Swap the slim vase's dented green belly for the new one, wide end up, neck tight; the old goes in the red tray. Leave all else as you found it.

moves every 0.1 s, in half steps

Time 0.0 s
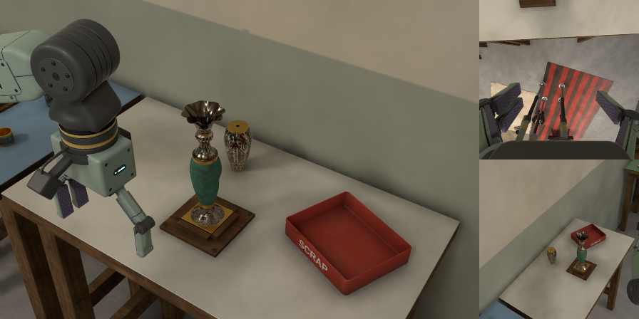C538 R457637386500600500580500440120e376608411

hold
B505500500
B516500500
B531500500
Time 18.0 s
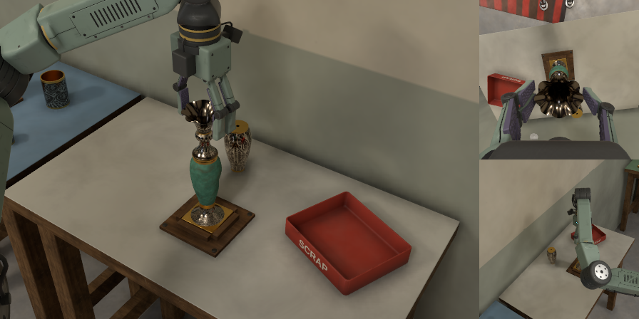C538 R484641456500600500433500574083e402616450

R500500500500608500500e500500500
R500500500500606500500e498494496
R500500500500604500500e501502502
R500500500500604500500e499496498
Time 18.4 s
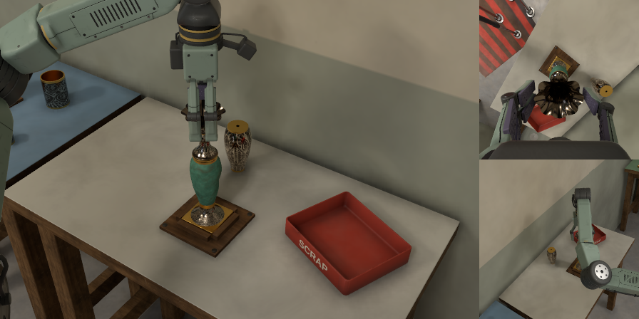C538 R484641456500600500504500600083e402616450

R500500500500606500500e501502502
R500500500500608500500e499498498
R500500500500608500500e501504502
R500500500500606500500e499496498
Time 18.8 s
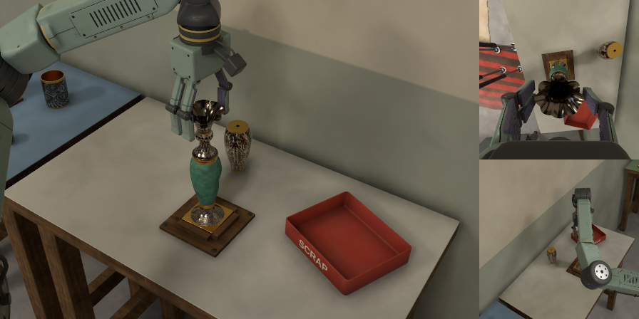C538 R484641456500600500574500567083e402616450

R500500500500608500500e501502502
R500500500500606500500e499496498
R500500500500606500500e503502501
R500500500500606500500e499496498
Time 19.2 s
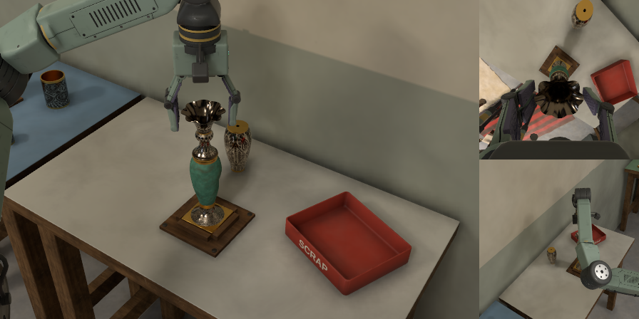C538 R484641456500600500600500495083e402616450

R500500500500606500500e503502501
R500500500500608500500e499496498
R500500500500604500500
R500500500500606500500e504508505
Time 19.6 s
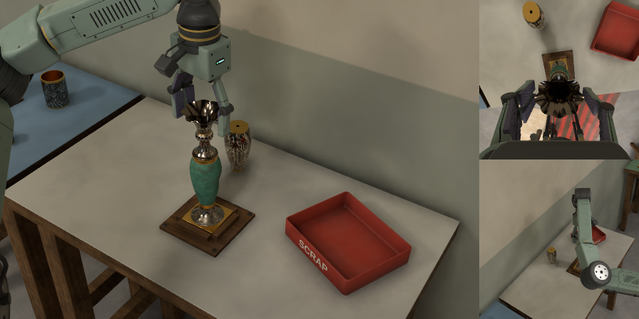C538 R484641456500600500567500426083e402617450

R500502500500582500500e499494498
R500500500500540500500
R500498500500510500500
hold
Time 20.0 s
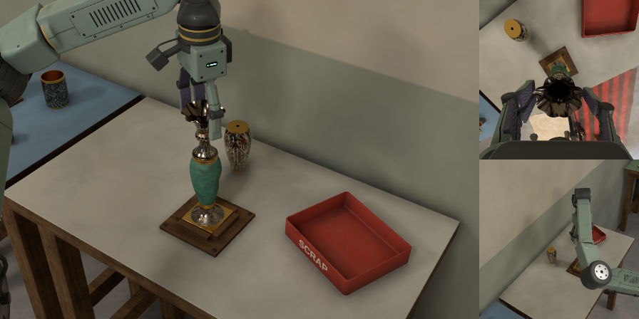C538 R484641456500600500544500410083e402616450

hold
R500500500500500500460
R500500500500500500460
R500500500500500500460
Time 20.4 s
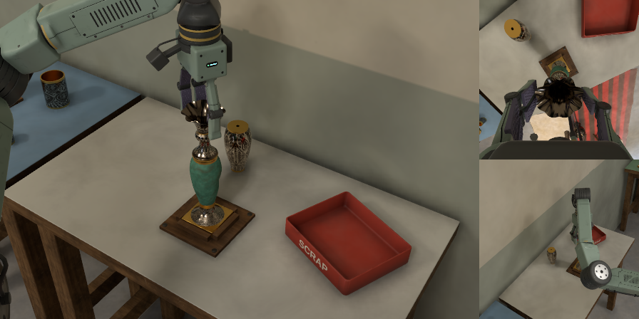C538 R484641456500600500544500410073e402616450

R500500500500500500460
R500500500500500500460
R500500500500500500490
R500500500500500500490
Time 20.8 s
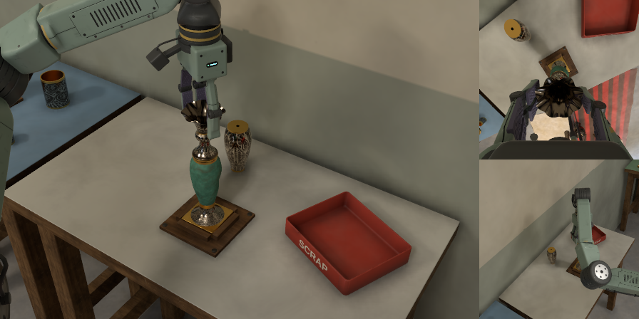C538 R484641456500600500544500410068e402616450

R500500500500500500490
R500500500500476500500
R500500500500434500500
R500500500500406500500e488464479
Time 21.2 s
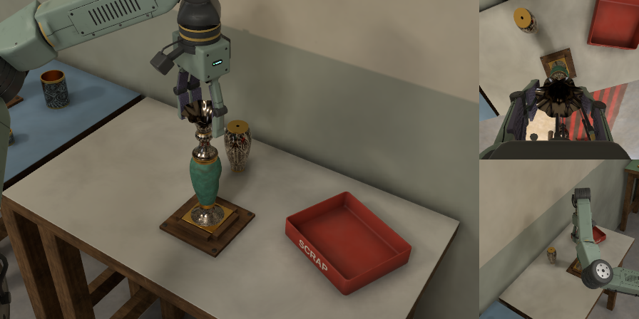C538 R484641456500600500569500428067e401614449

R500500500500396500500
R500500500500394500500
R500500500500394500500e496484491
R500500500500392500500
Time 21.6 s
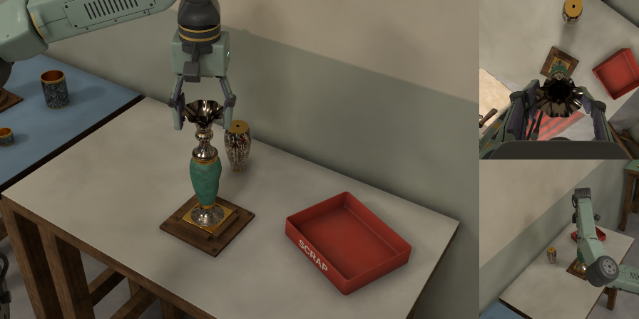C538 R484641456500600500600500498067e399608445

R500500500500394500500e500498500
R500502500500394500500e502506504
R500502500500394500500e501504502
R500502500500396500500e502504504
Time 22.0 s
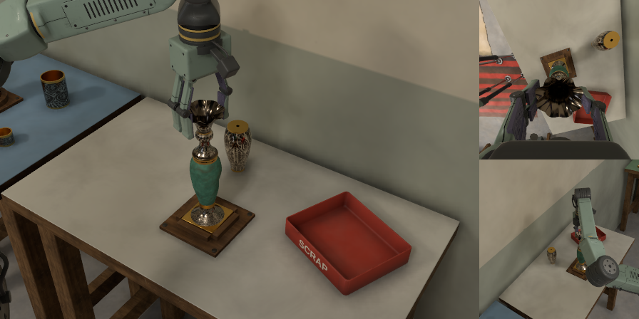C538 R484640456500600500572500570067e399607445

R502502499500392500500e501500502
R502502499500396500500e502504504
R500502500500392500500e498496496
R500502500500394500500e499500498
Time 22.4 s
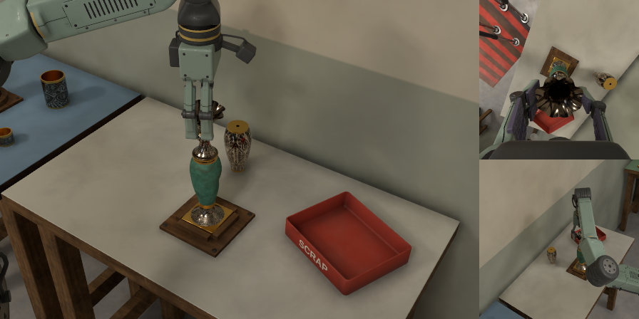C538 R484640456500600500502500600067e399607445

R500502500500394500500e501502502
R503502501500392500500e501502502
R503502501500392500500e502506504
R501502502500394500500e499498498
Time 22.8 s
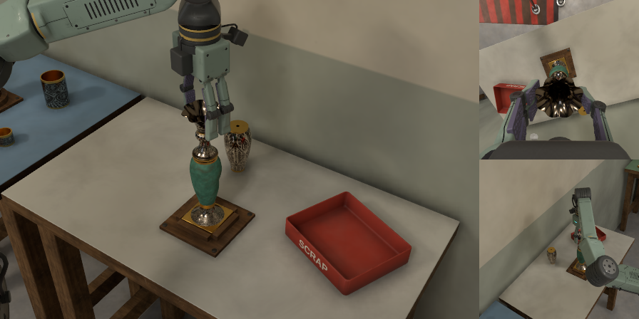C538 R484640456500600500438500578067e399608445

R500502500500394500500e497500499
R500502500500396500500e497498499
R501502502500394500500e501504502
R501502502500392500500e501504502
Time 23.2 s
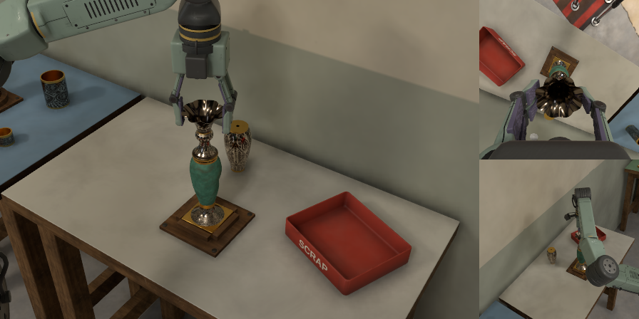C538 R484640456500600500400500502067e399607445

R501502502500394500500e500502500
R500502500500394500500e497498499
R500502500500392500500e497498499
R501502502500392500500e498496496
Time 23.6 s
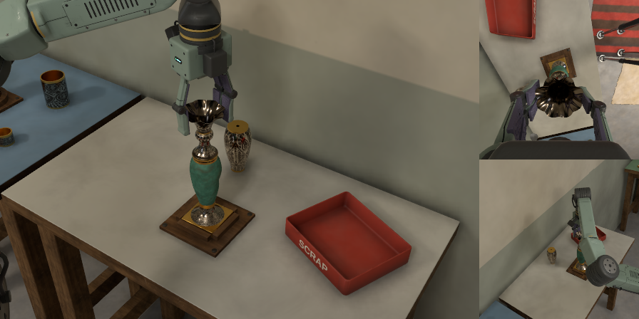C538 R484640456500600500428500431067e399607445

R501502502500394500500e498496496
R500502500500416500500
R500502500500460500500
hold
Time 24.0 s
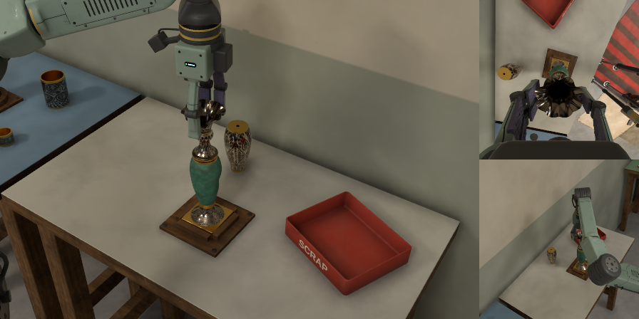C538 R484640456500600500468500405067e398605443

hold
R500502500500500500515
hold
hold
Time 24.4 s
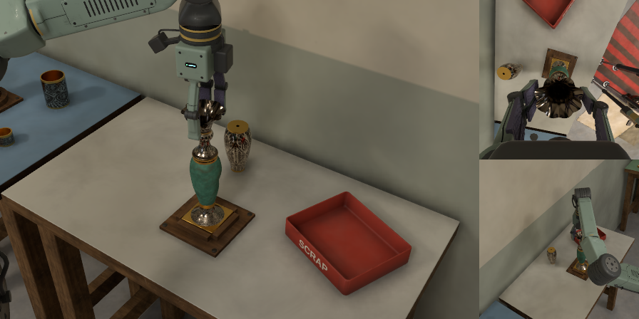C538 R484641456500600500468500405075e398605443

hold
hold
hold
R500500500500508500500
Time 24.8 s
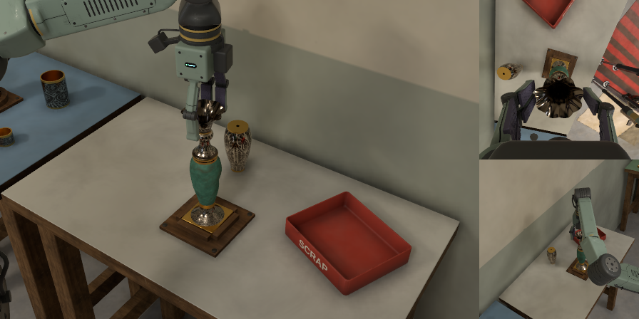C538 R484641456500600500467500405083e398605443

R500500500500544500500
R500500500500584500500
R500500500500604500500e510544526
R500500500500606500500
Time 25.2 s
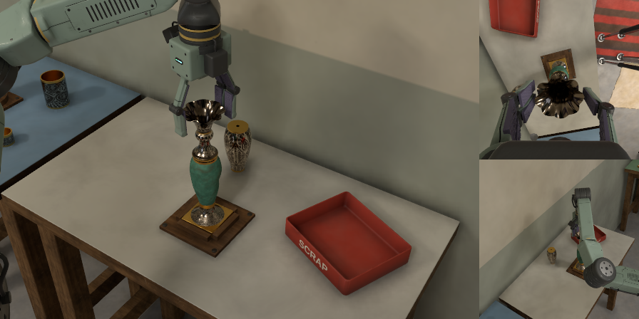C538 R484641456500600500419500441083e400611447

R500502500500606500500
R500502500500604500500e507520510
R500500500500606500500e504510505
R500498500500606500500e500498500
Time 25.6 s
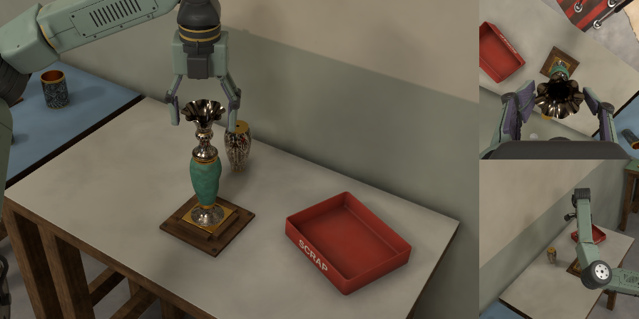C538 R484641456500600500401500515083e402616449

R500500500500606500500e500500500
R500502500502604499500e497498499
R500502500502606499500e498502501
R500498500500606500500e500498500
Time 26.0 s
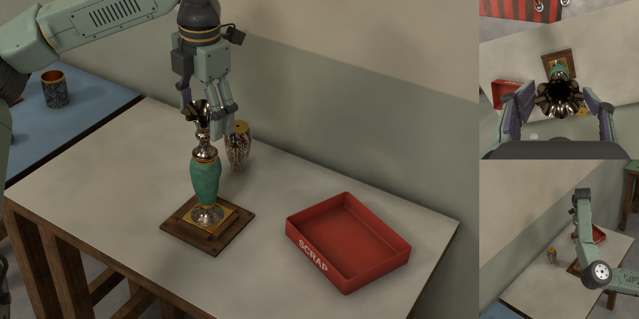C538 R484641456500600500441500581083e401616450

R500500500500606500500e503502501
R501500502500606500500e499498498
R500500500500608500500e500500500
R500500500500606500500e500498500
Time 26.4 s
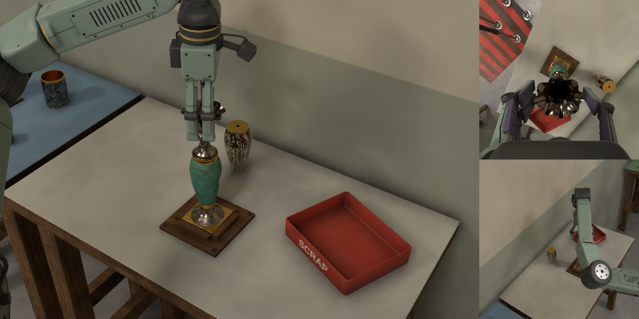C538 R484641456500600500515500599083e402616450

R500500500500606500500e501502502
R500500500500606500500e499498498
R500500500500606500500e500502500
R500500500500604500500e497500499
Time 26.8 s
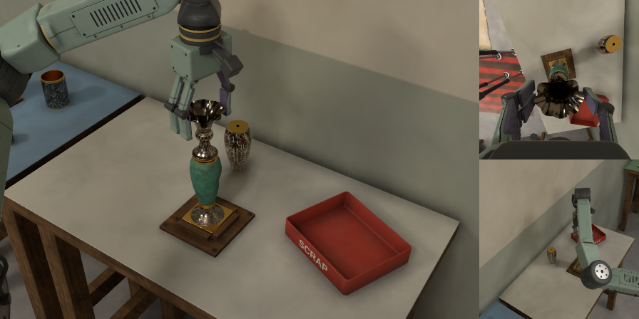C538 R484641456500600500580500559083e402616450

R500500500500606500500e500500500
R500500500500606500500e499498498
R500500500500606500500e500502500
R500500500500604500500e497498499
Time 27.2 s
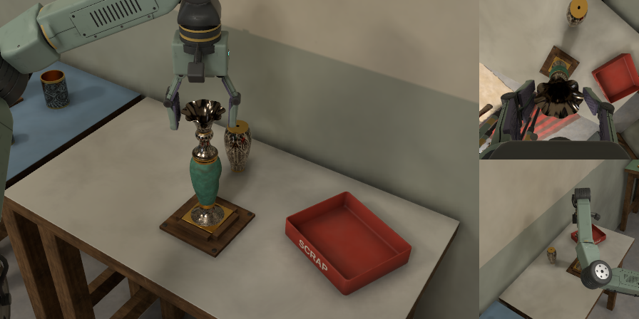C538 R484641456500600500599500485083e402616449

R500500500500608500500e501502502
R500500500500604500500e500500500
R500500500500604500500e500502500
R500500500500598500500
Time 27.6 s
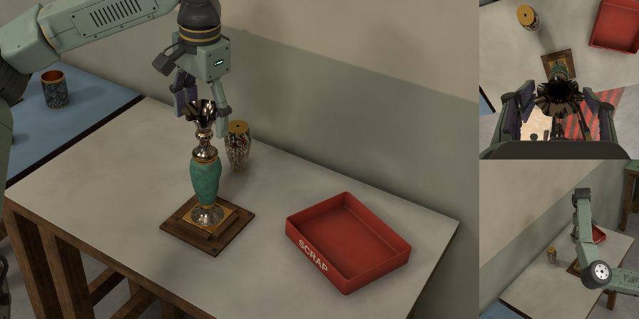C538 R484641456500600500560500420083e402616450

R500500500500562500500
R500500500500522500500
R500500500
R500500500500500500500
hold
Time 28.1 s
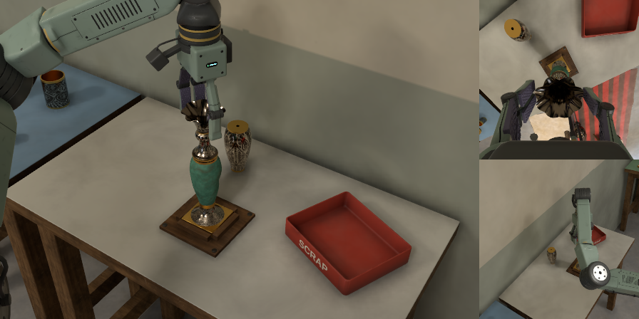C538 R484641456500600500544500410083e403618451

R500500500500500500460
R500500500500500500460
R500500500500500500460
R500500500500500500460
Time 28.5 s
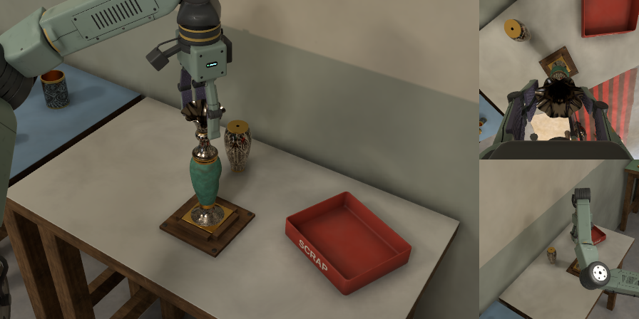C538 R484641456500600500544500410068e403619451

R500500500500500500460
R500500500500500500490
R500500500500500500490
R500500500500500500490
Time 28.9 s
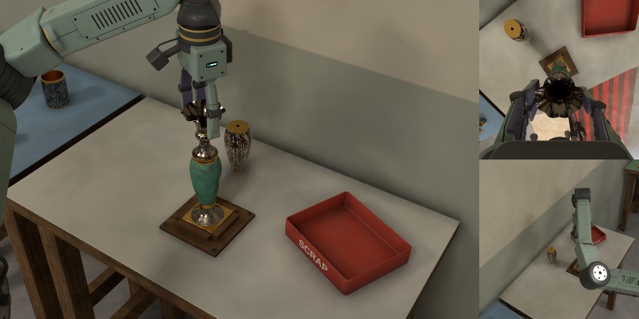C538 R484641456500600500544500410068e403618451

R500500500500492500500
R500500500500456500500
R500500500500416500500e486468485
R500500500500398500500
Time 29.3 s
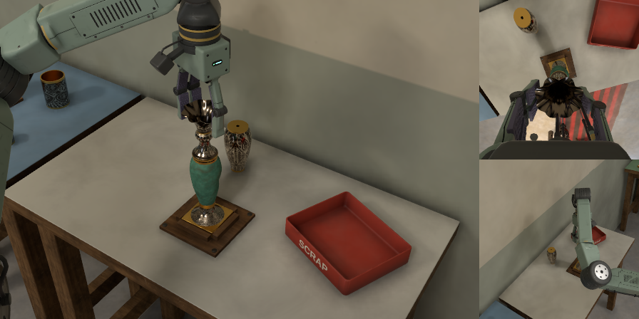C538 R484641456500600500570500428067e401615449

R500500500500394500500
R500500500500396500500
R500500500500394500500e493474486
R500500500500394500500e497484490
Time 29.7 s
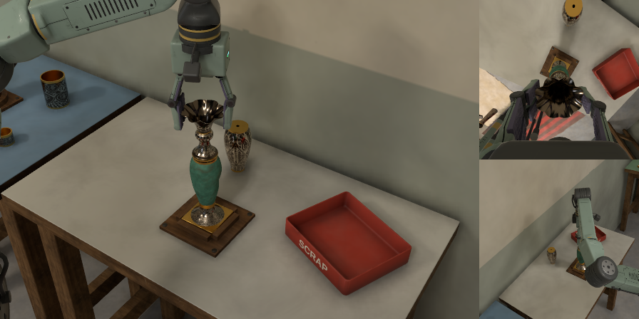C538 R484641456500600500600500498067e399608445

R500500500500394500500e500494496
R500500500500394500500e501496497
R500500500500394500500e502504504
R500500500500394500500e501500502
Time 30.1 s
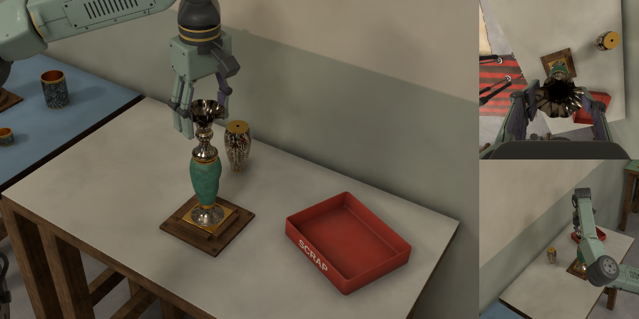C538 R484641456500600500572500570067e399608445

R500500500500396500500e501502502
R500500500500394500500e501496497
R500500500500394500500e501498497
R500500500500392500500e501502502
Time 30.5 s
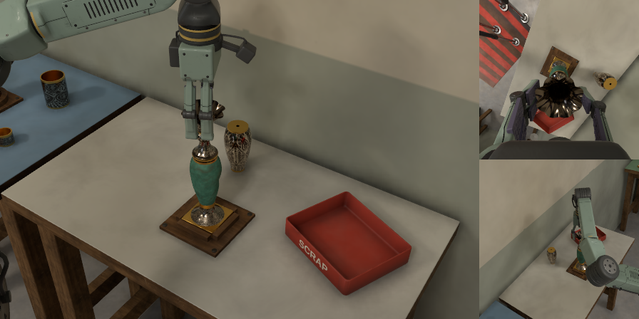C538 R484640456500600500502500600067e399607445

R500500500500394500500e500500500
R500500500500394500500e501504502
R500500500500394500500e501502502
R500500500500392500500e501502502
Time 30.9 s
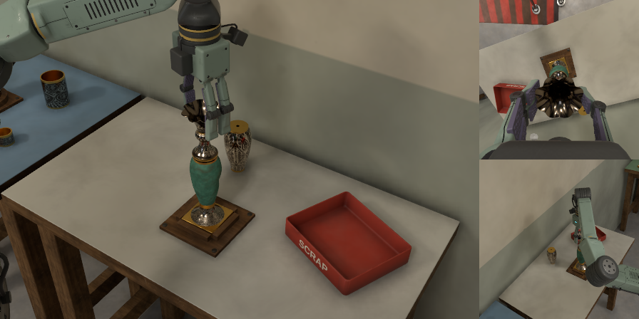C538 R484640456500600500431500572067e399608445

R500500500500394500500e498494496
R500500500500396500500e499498498
R500500500500392500500e501502502
R501500502500392500500e500500500
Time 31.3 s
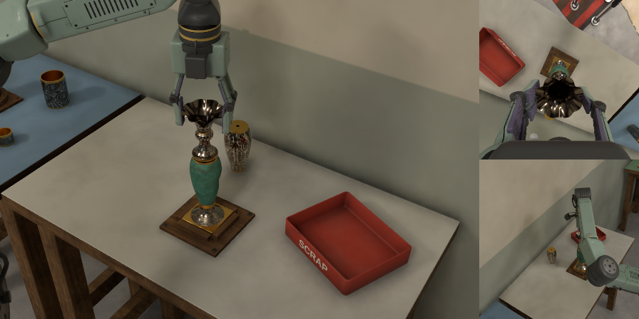C538 R484640456500600500400500502067e399607445

R500500500500394500500e502504504
R500500500500396500500e499496498
R500500500500392500500e499498498
R500500500500392500500e499492494
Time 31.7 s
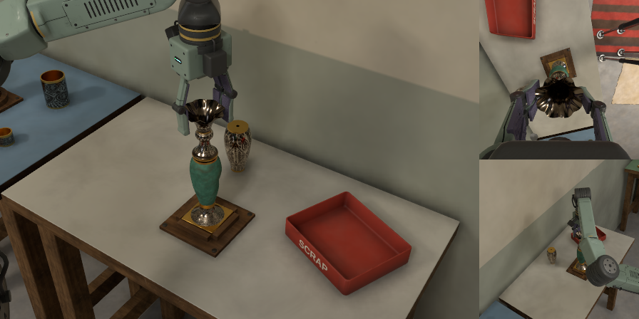C538 R484640456500600500428500430067e399607445

R500500500500402500500
R500500500500436500500
R500500500500476500500
hold
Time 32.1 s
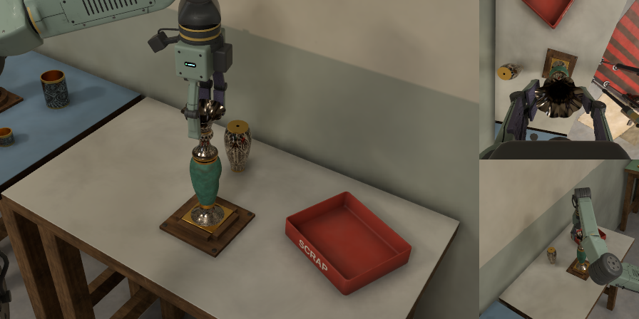C538 R484640456500600500468500405067e398604442

hold
R500500500500500500515
hold
hold
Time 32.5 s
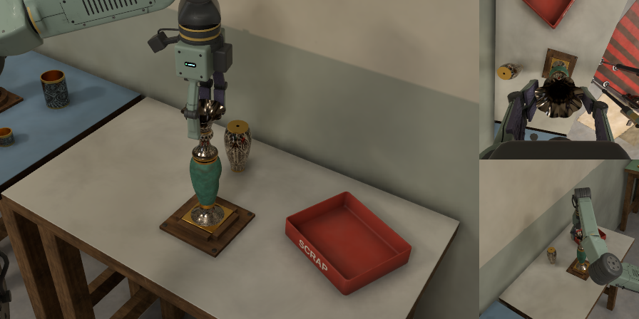C538 R484640456500600500468500405075e398604442

hold
R500500500500508500500
R500500500500544500500
R500500500500584500500
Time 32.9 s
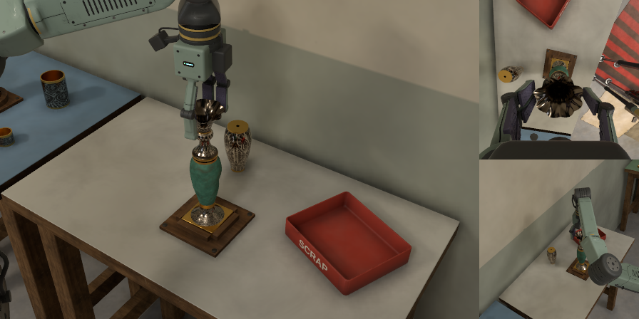C538 R484640456500600500455500411083e398605443

R501500502500602500500
R500500500500606500500e513544527
R500500500500606500500
R500502500500606500500
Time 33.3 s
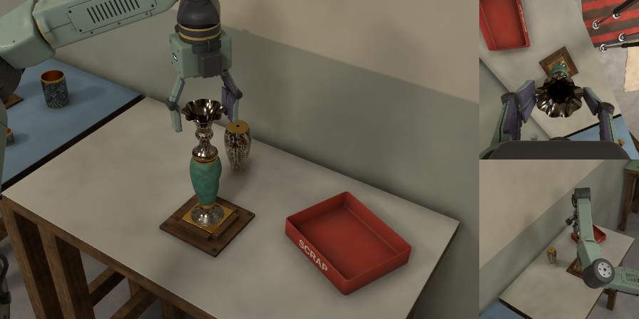C538 R484640456500600499406500467083e401614448

R500500500502606499500e505512506
R500500500502606499500
R500500500501606502500e501496497
R500502500501606502500e502498499
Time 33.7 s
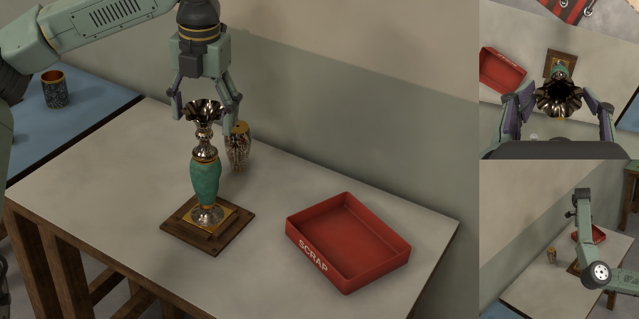C538 R484640456500600500410500544083e402616450

R500498500500604500500e496494497
R500500500500608500500e501504502
R500500500500606500500e499496498
R500500500500606500500e501502502
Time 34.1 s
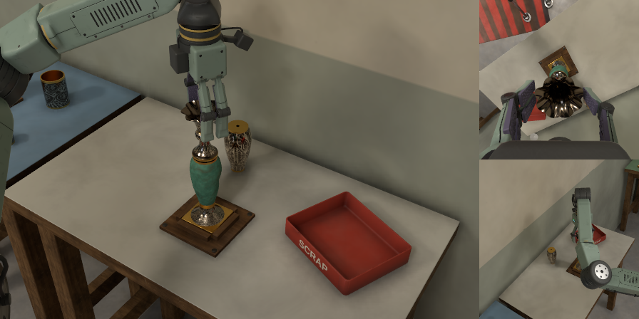C538 R484640456500600500467500594083e402616449

R500498500500606500500e497498499
R500502500500604500500e501504502
R500500500500606500500e496496497
R500500500500606500500e501504502
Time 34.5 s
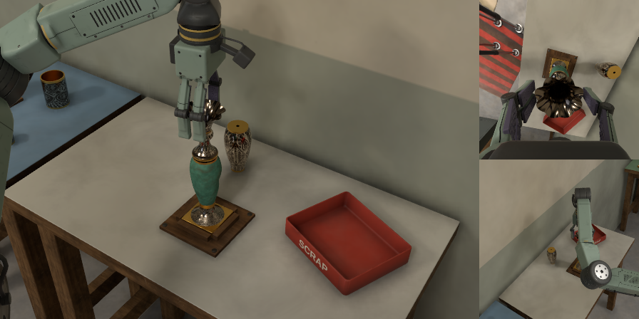C538 R484640456500600500543500590083e402616450

R500500500500606500500e499496498
R501500502500596500500
R500500500500564500500e501504502
hold
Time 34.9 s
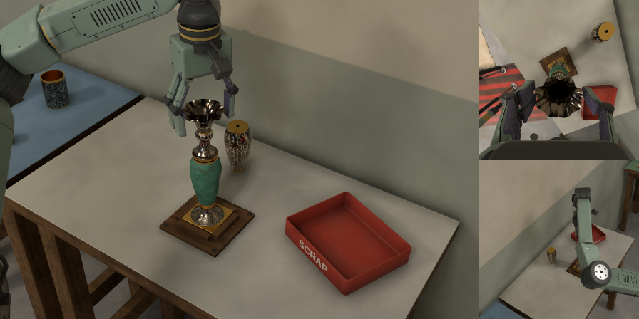C538 R484640456500600500589500545083e402617450

R500500500500504500500
hold
hold
R500500500500498500460
